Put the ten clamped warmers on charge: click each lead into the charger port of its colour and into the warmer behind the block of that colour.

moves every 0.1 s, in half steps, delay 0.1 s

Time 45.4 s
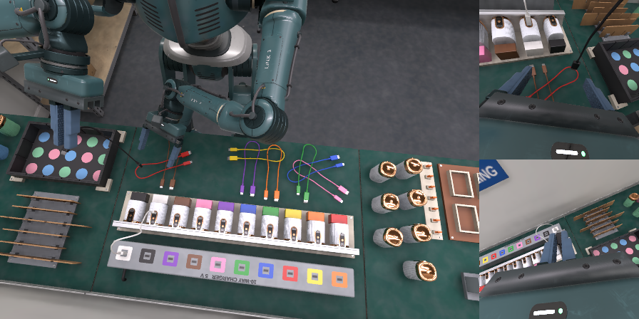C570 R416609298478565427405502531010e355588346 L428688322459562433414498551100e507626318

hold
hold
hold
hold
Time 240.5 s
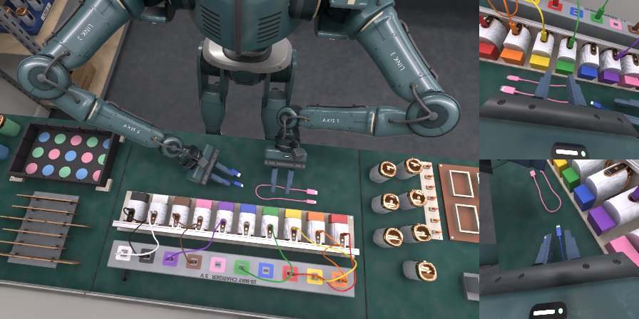C570 R490700306573564475466503406022e395617337 L522688295491563423401498511030e591618318

R523528493498502500500
R508522497
R502514498
hold
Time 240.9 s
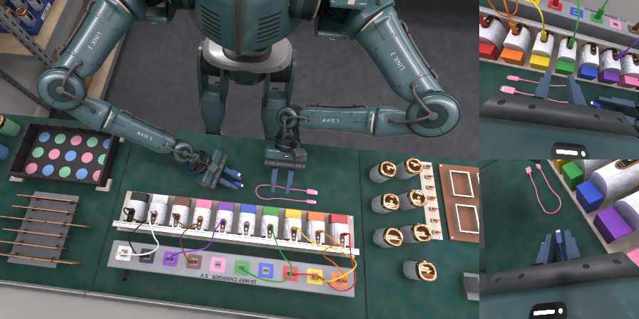C570 R493705305573564474465502406021e397623336 L522688295491563423401498511030e591618318

R500502500
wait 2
R500504500502500500478 L500500500500500500540
L500500500500500500540
L500500500500500500540
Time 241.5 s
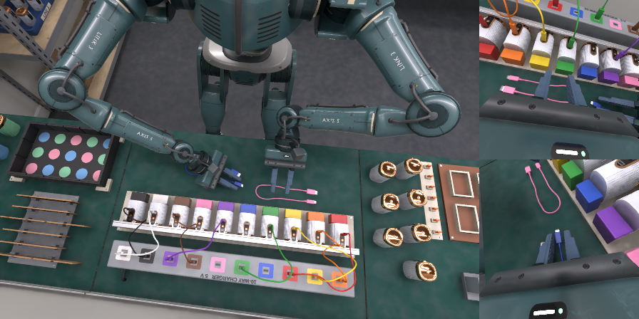C570 R493705304572564474465502407011e397623336 L522688295491563423401498511030e591618318

L500500500500500500540
L500500500500500500540
L500500500500500500540
L500500500500500500540
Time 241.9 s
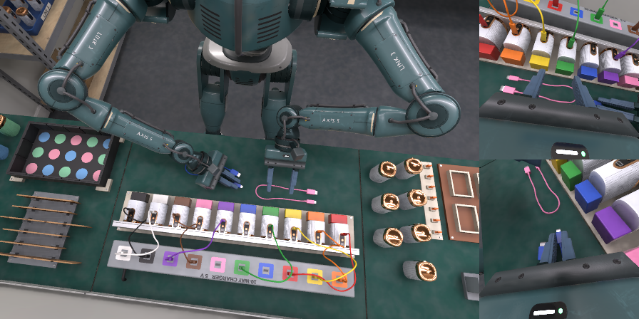C570 R493705304573564474465502406010e397623336 L522688295491562422401498511062e591618318

L500500500500500500538
hold
hold
hold
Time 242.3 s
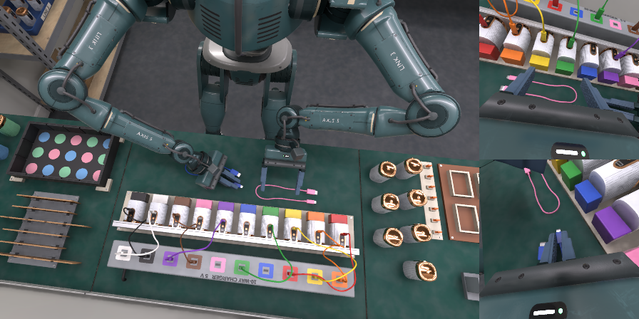C570 R493705304573564474465502406010e397623336 L522688295491562422401498511098e591618318

hold
R502494504 L500500502
R502480504 L501498506e507506505
R502450498500504500500 L500494514e509514509
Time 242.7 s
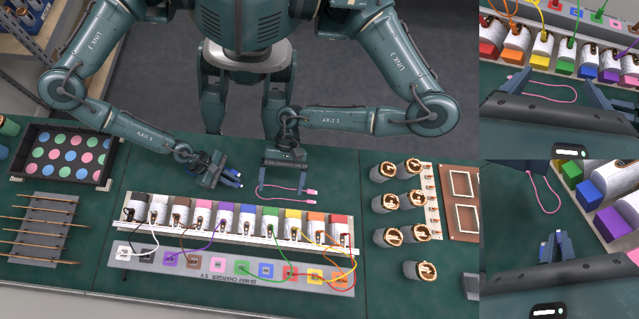C570 R493703305573564475465503406010e397621336 L522688296491563423401498511100e592619319

R501422492498510502500 L502492520e511514509
R504398484500518500500 L503490527e507514509
R507386477500530500500 L503490527
R509380471500540500500 L503490527500498500500
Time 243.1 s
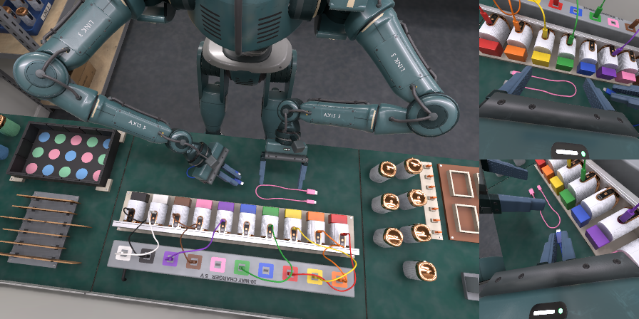C570 R494683302568564465452502412010e397604334 L523686301491562422401498511100e594621320

R510376469500544500500 L503490527
R510374467500544500500 L503490527
R510376469500544500500e530404503 L503490527
R508376469500544500500 L503490527498498500500
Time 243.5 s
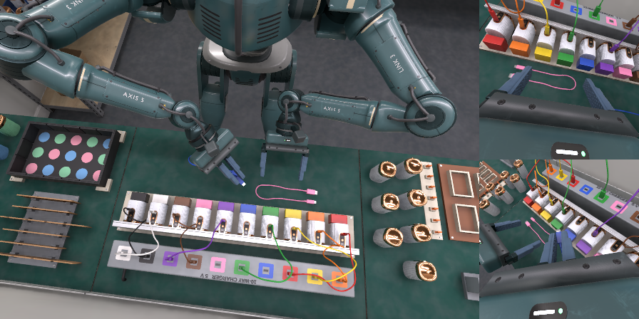C570 R495657296553565445427502432010e402583333 L524684306491563422400498510100e593623321

R506376468500546500500 L503490527
R507378471500544500500 L495492528
R507380475500542500500 L483496524
R504392480500532500500 L457504521
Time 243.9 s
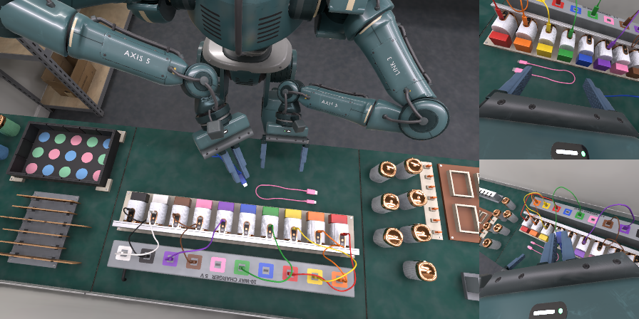C570 R497631290533565431409502458010e412563338 L523682312492562422400498509100e590626320

R501410488500522500500 L426514516
R501426492 L402522513
R498434496500504500500 L394526512e383548486
R498448498 L406524511
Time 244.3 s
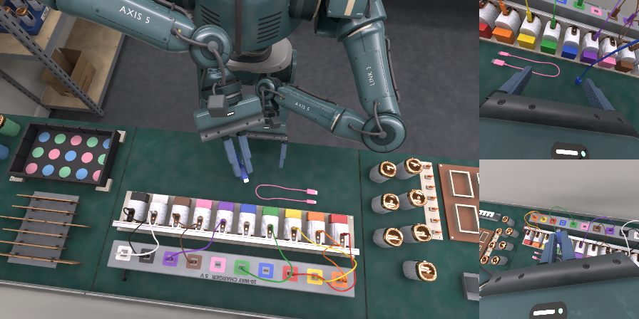C570 R497614288526565429405502468010e414554344 L504686315493562422400499508100e569636316

R500462500 L431516508
R502478500 L459510503
L484504500
hold
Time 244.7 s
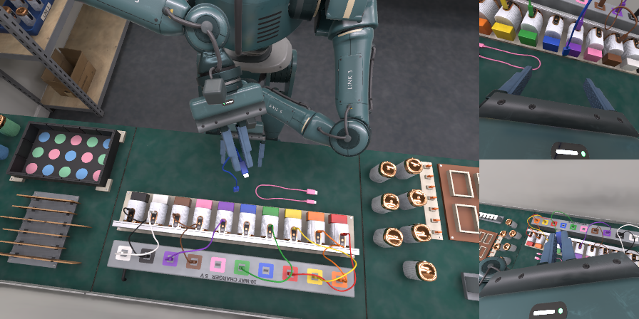C570 R497608288526565428405502468010e414552346 L494689316493562422400499508100e559640316

L500500500
hold
hold
hold
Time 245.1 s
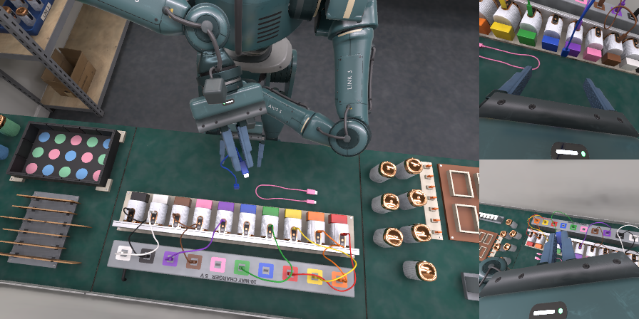C570 R497609288526565428405502468010e414552346 L494689316492562422400498509100e559640316

hold
hold
hold
hold
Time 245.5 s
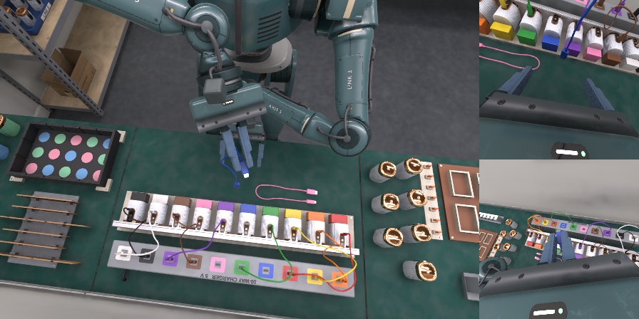C570 R497609288526565428405502468010e414552346 L494689316492562422400498509100e559640316

hold
hold
hold
hold
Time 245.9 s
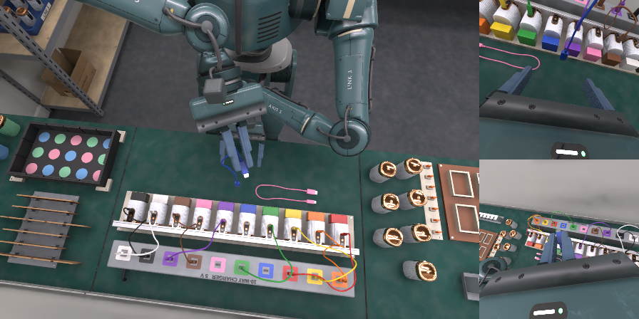C570 R497609288526565428405502468010e414552346 L494689316492562422400498509100e559640316

hold
hold
hold
hold
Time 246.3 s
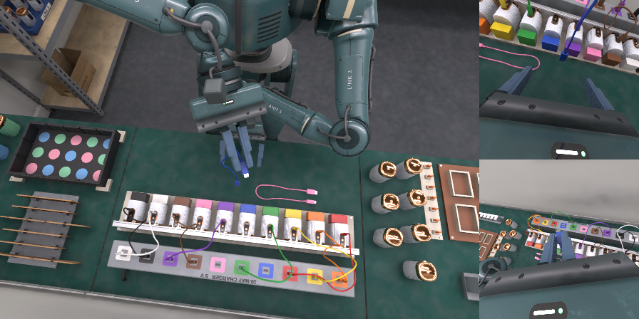C570 R497609288526565428405502468010e414552346 L494689316492562422400498509100e559640316

hold
hold
hold
hold
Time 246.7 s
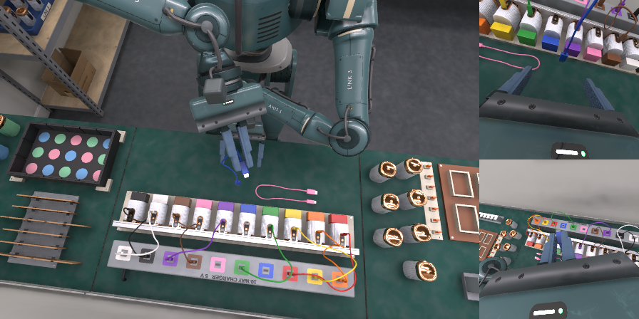C570 R497609288526565428405502468010e414552346 L494689316492562422400498509100e559640316

L498502486500500500460
L496504467500500500460
L496506447500500500460
L495508439498502500460
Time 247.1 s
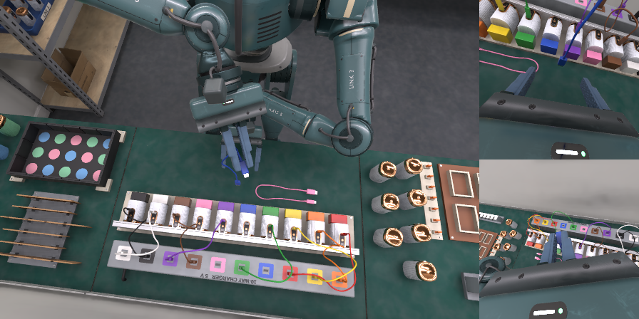C570 R497609288526565428405502468010e414552346 L493690310492562422400499509079e561638315

L494506445498502500460
L495504459500500500460
L497502477500500500460
L499500492500500500460
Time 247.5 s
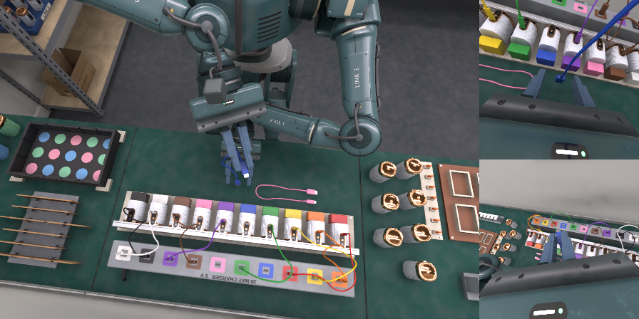C570 R497609288526565428405502468010e414552346 L492691301492562422400499509043e563635314

L500500500500500500460
L500500502500500500466
hold
hold
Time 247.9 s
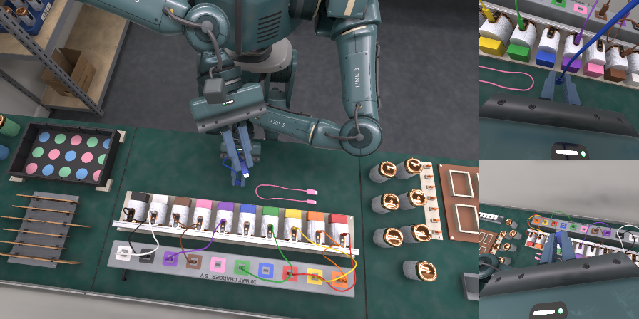C570 R497609288526565428405502468010e414552346 L492691301492562422400499509015e563635314

L500500500
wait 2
R478508499503512490500 L505488494
R452520498509524477500 L508472487502500500500
R416534496517542460500 L511450477
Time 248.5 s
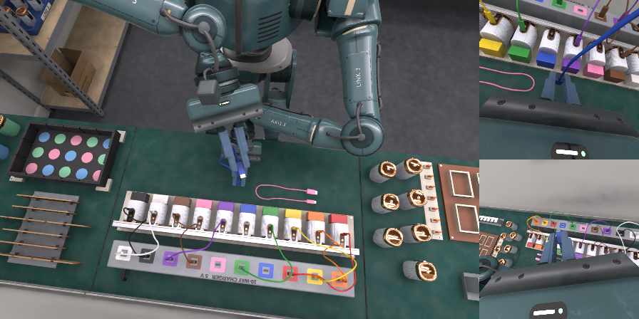C570 R493610288525565428403510476010e409554346 L493688300492562422400499509015e564633314

R388546495520558448500e411548522 L516434470502500500500
R372552495521568442500e402556533 L518426468504500500500
R372554495521570440500 L518424464504500500500
R388558493521572438500 L522428452504500500500
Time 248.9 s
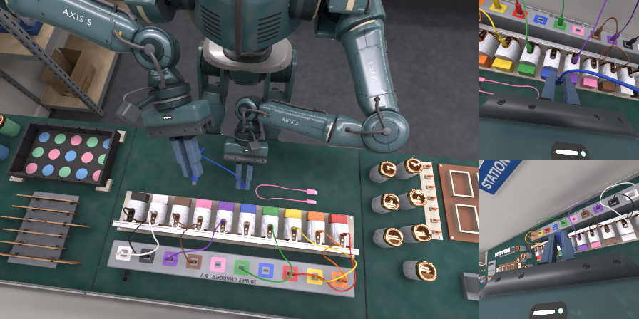C570 R467621287519567428416549524010e389567353 L497673293491564424400498510015e572623312

R415564490519572438500 L525442438
R468570482517574440500 L532462411502500500500
R519576474515574439500 L538482384504500500500
R552580468513574439500e554550420 L542494366e539468513
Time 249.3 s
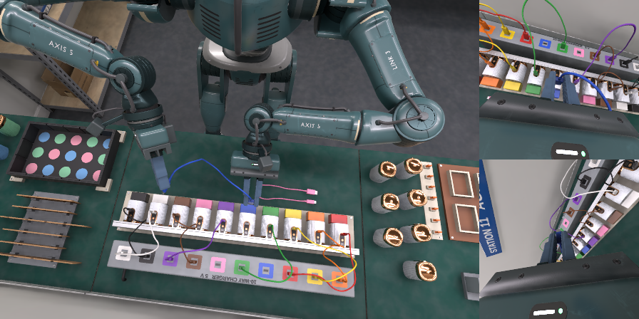C570 R459635283512570430469570565010e385580349 L503664274492566425400498510015e582615313

R560580469511574439500e562558421 L542500362504502500500
R555576474509574439500e560570430 L537508371
R549572479507576436500e553574446 L531522389
R532562486507576436500 L519548424500500500500
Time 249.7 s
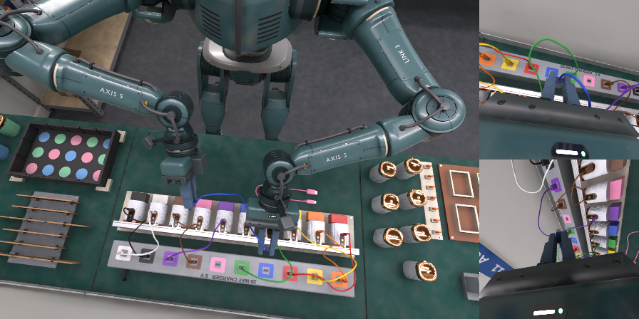C570 R470652277505572431538562568010e397594334 L511666247491567427401498510015e584611314

R515552494505576438500 L509568455
R502544500505576440500 L502566480
R498542502503576440500 L499550494
R498540502503576442500e506558501 L498530498
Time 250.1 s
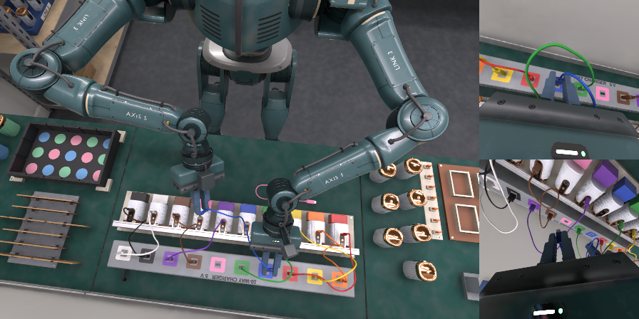C570 R472662276499575433590530533010e400610332 L512679241491567427401498510015e581618313

R500538502500572446500 L498518500
R500528502499556458500 L500508500
R498520502499538472500 L500506502
R500510500500520486500
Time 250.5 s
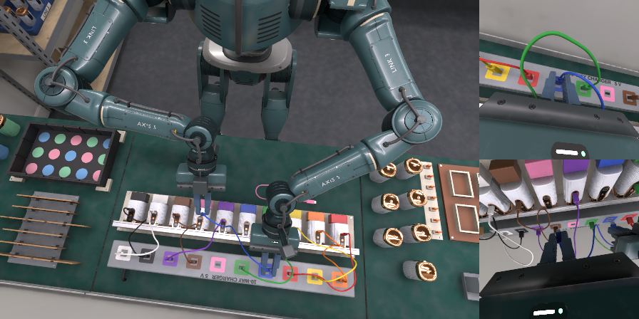C570 R471668276495576435600499492010e402619332 L512681241491567427401498510015e580619313

hold
R500500500
hold
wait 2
L498502496
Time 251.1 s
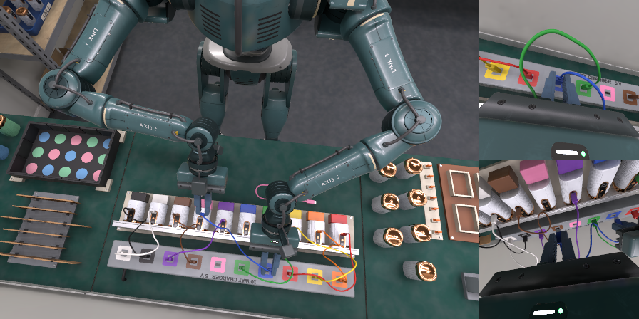C570 R471669276495576435599498489010e403620332 L512681241491567427401498510015e580619313

L497504494500500498500
L494508495
R500500500500500498500 L496508498
L498508498500498500500
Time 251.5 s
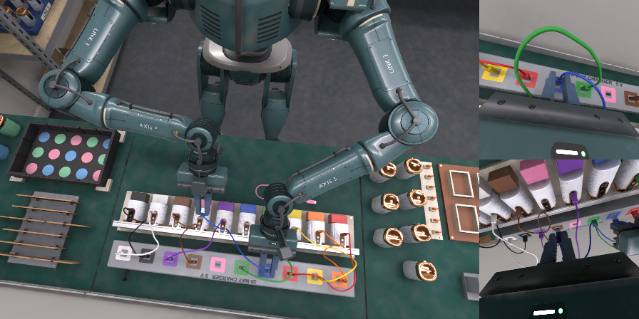C570 R471669276495576435599497489010e402620332 L511683240492568427401499510015e578620313

L500508498
L500510500
L500512500
L500516500
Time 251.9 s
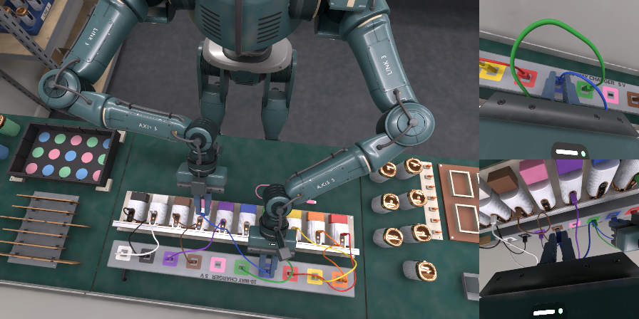C570 R471669276495576435599497489010e402620332 L511685240492567427400499509015e578621313

L500522500
L500530500
L500532500
L500528500
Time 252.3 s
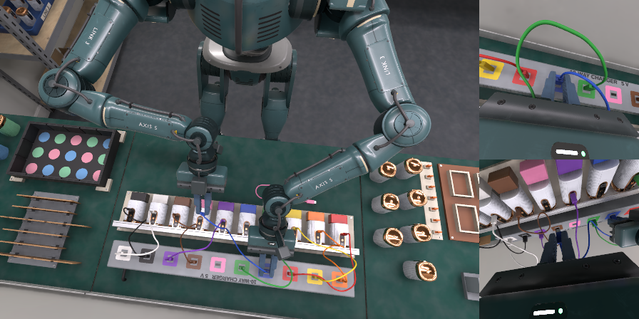C570 R472668277495576435599497489010e402620332 L511686240492566425400499509015e577623313

L500526500
L500514500
L500504500
L500500500
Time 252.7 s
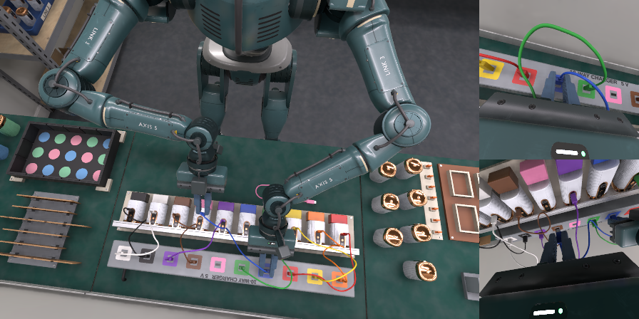C570 R471669276495576435599497489010e402620332 L511686240492567426400499509015e577622313

hold
hold
hold
L500500500
L500500500500500500519
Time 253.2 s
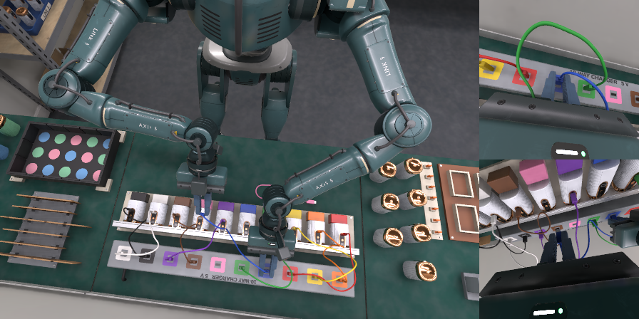C570 R471669276495576435599497489010e402620332 L511686240492567427400499509015e577622313

hold
hold
hold
hold
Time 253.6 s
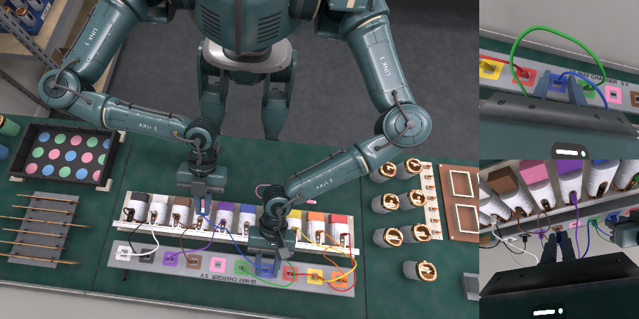C570 R471669276495576435599497489010e402620332 L511686240492568427400499509034e577622313

hold
L501492508
L504478521
L505456541
L505436563502500500500
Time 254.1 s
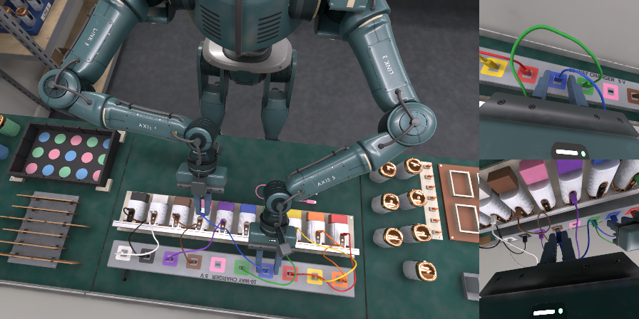C570 R471669276495576435599497489010e402620332 L511681244492567427400499509034e581620314

R500498502 L507428583
R502498502 L510434602
R513496512 L519448615500502498500
R529492526 L532464621498506500500e555480530
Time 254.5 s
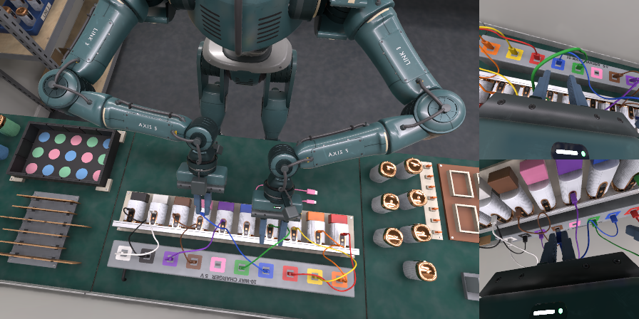C570 R472668277495576435599497489010e403620332 L514667265492568427401499510034e591614317

R549488532 L552482609494510501500
R565490526500500502500e558496472 L575492587492516501500
R577494511 L587514566490520501500
R581498493 L591542551490522503500
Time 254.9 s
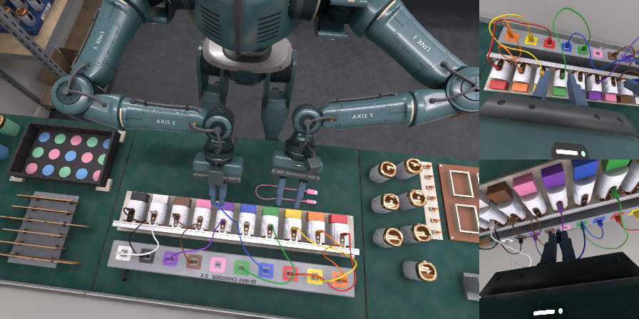C570 R485666282495576435599498489010e414620327 L528665284483563424402499521034e610612332

R575508478 L588580536489522505500
R564518465 L588614524487522505500
R547538463 L577620517490520503500
R526560469500500500500e536522500 L557596513494516501500
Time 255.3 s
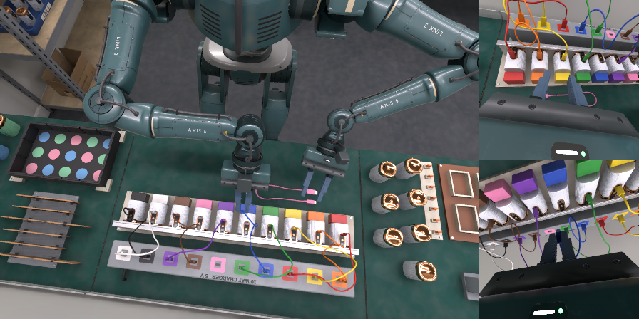C570 R499671276494576436599498489010e428623324 L546686290470556423407499536034e623616353

R510568479e522524505 L533556508496510502500
R501558488 L514522504
R500542496 L502504500
R500526498
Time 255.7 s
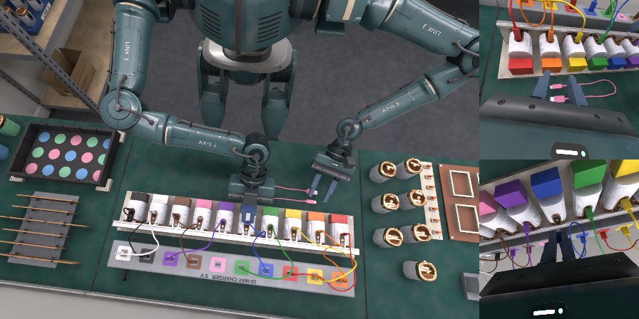C570 R500683273494576436599498489010e432628325 L551693291466554423408499540034e624617356

R500514500
R498506500
R498502500
hold
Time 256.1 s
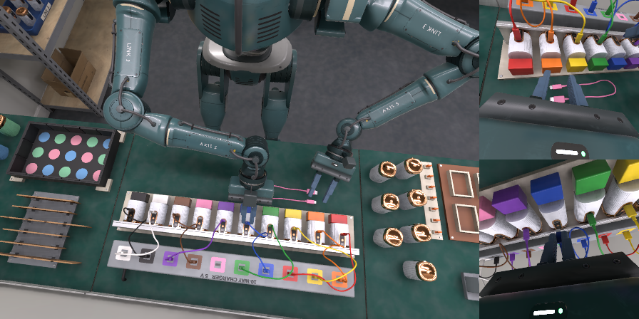C570 R500685273494576436599498489010e432629326 L551693291466554423408499540034e624617356

L500500500
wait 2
R500510502
R500520504
R500518504
R500512502
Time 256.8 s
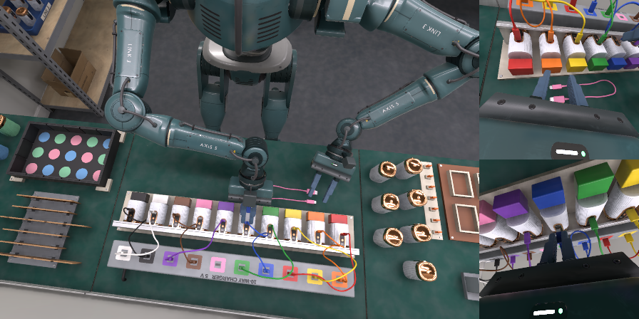C570 R500688273494576436599498489010e432631326 L551693291466554423408499540034e624617355

R500510500
R500514500
R500518500
R500524500
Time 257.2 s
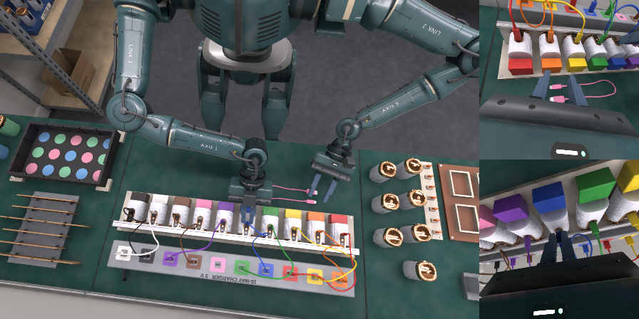C570 R500689273494576435599498489010e432632327 L551693291466554423408499540034e624617355

R500528500
R498532500
R498530500
R498528500
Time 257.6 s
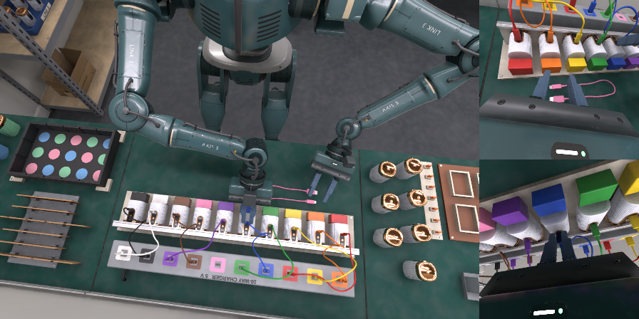C570 R500690273494574433599498488011e433633327 L551693291466554423408499540034e624617355

R498516500e500496498
R500504500
R500502500
hold
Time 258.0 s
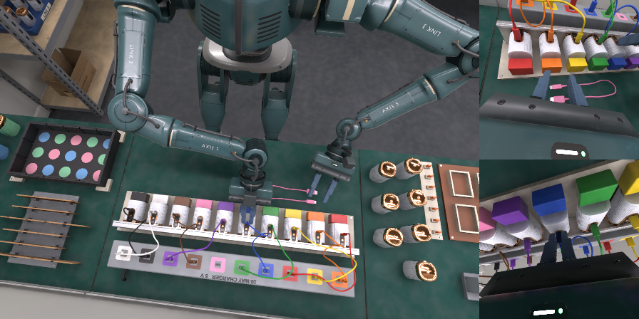C570 R500690273494576435599498489010e432632326 L551694291466554423408499540034e624617355

hold
hold
R500502500500500500519
hold
hold
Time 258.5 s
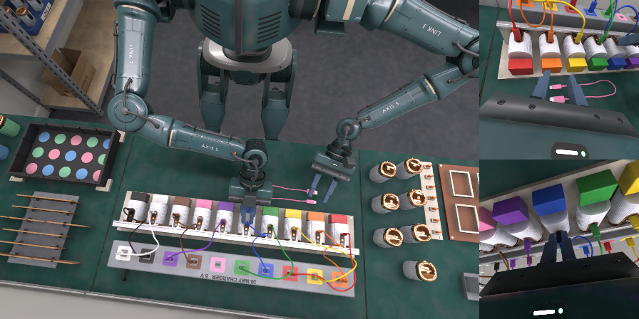C570 R500691273494576435599498489018e432632326 L551693291466554423408499540034e624617356

hold
R500498502
R499490508 L504498500
R500478514 L506496499502498500500
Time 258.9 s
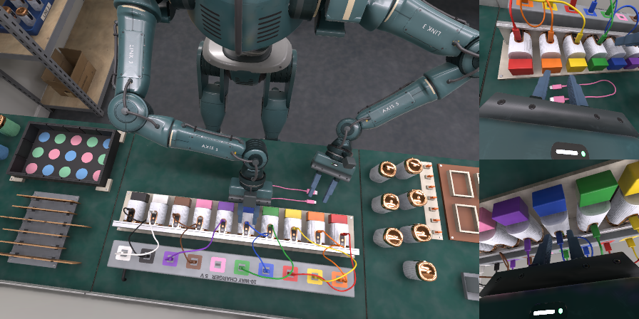C570 R500690274494576435599498489029e432632326 L551693291466554423408499540034e624617356

R503466523 L510494499502496500500
R505460529500496502500 L512494499
R508454533502492504500e493474491 L516492500500496498500
R510454535501484508500 L516490500500496498500
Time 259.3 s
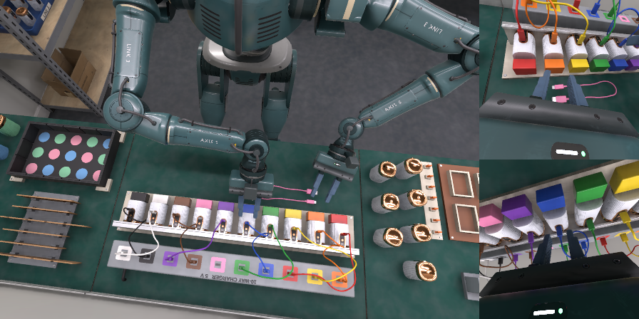C570 R501683279495576435600499491029e430628325 L553692290468555423407499538034e625615358

R516460534500468518500 L516490500502494500500
R523472531499452528500 L516490498502494500500
R529482526496434538500e503456488 L518488498502494500500
R534492522493420545500e508444487 L520488498502496500500
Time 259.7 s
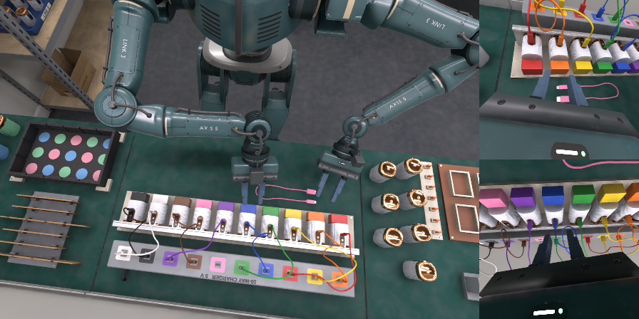C570 R505675286501575434597514518029e430621323 L557690290471556422406499534034e627614360

R538496520490412549500 L518490498502496500500
R540498521488410551500 L518490498502496498500
R538500520484410553500e515444494 L516488498500494498500
R538500520482410552500e521438494 L518488500500494500500
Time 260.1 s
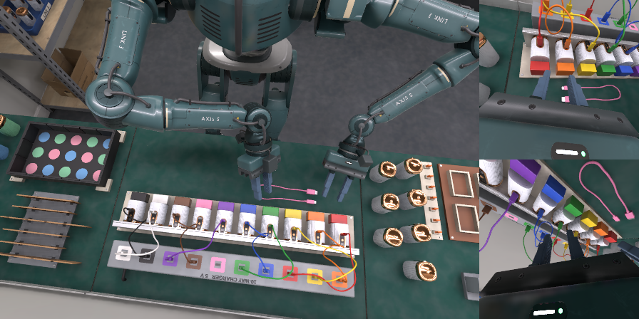C570 R513674291518573434557548567029e433609321 L561687290474557422405499531034e628611363

R538500518478410550500e524440499 L518490500502494500500
R538504518474410549500e528442501 L518492498e504494515
R538506516470410547500e532444502 L518492498502496500500
R537510512467412544500e538448504 L518492498502494500500
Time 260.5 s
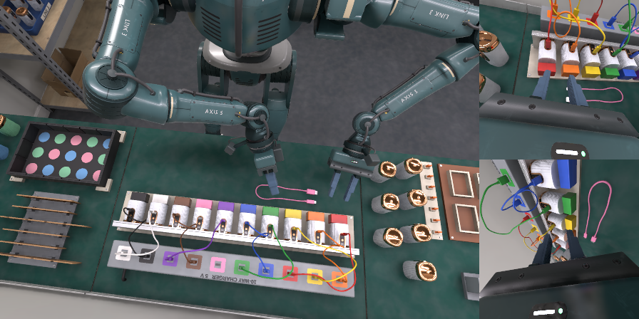C570 R521675295535571438485569571029e439596321 L565685289477558422404499527034e629609366

R535520510465412544500e538462506 L518500500502494498500
R537522510461412544500e524492503 L520500500502494498500
R535522508459412542500e508512499 L518500500
R535526508457412539500e500526496 L516502498500496500500
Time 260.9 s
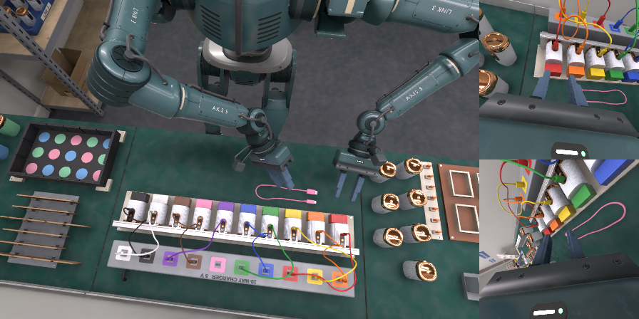C570 R529679297550568447430568522029e444593321 L569685290481559422403499523034e629608368

R536526506454414535500e504526496 L518504498502494500500
R535526508450414530500e508524499 L520506498502494500500
R531528508448416528500e514520500 L518506500502496500500
R529528507449420524500 L518504500502496500500
